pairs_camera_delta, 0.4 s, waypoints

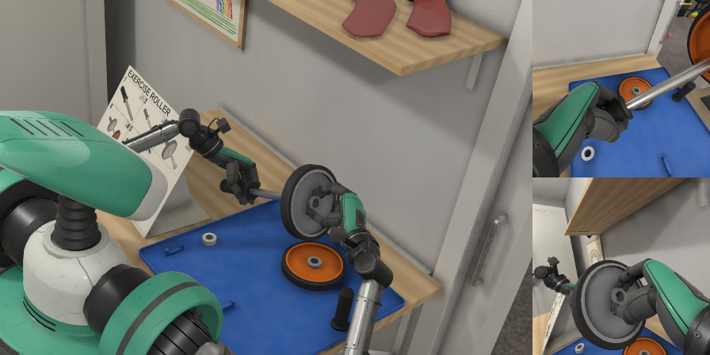R 103 53 1421, -67 -10 74, 43 -86 27, 27, tips 15 26 124, 23 66 125, 6 69 126, -11 43 56, -22 42 51. L -46 52 1591, 19 98 -1, -77 14 -62, 0, tips 16 -42 121, 21 -56 123, 4 -50 121, -12 -52 119, -26 -57 108. Base. Camera 2026, 10 -82 -57

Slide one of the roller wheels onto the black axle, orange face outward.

R: position x=-7 y=-2 z=+6 rotation rx=+0.0 ry=+0.4 rz=-0.1 grip=-15 thumb thumb_x=+4 thumb_y=+36 thumb_z=-15 index index_x=-3 index_y=-19 index_z=-7 middle middle_x=+0 middle_y=-18 middle_z=-7 ring ring_x=+0 ring_y=+0 ring_z=+0 little little_x=+0 little_y=+0 little_z=+0 | L: position x=+0 y=+0 z=+0 thumb thumb_x=+0 thumb_y=-16 thumb_z=-7 index index_x=-1 index_y=+14 index_z=-6 middle middle_x=+0 middle_y=+0 middle_z=+0 ring ring_x=+0 ring_y=+0 ring_z=+0 little little_x=+0 little_y=+2 little_z=+0 | base forward=+0 left=+0 turn_left=+0.0
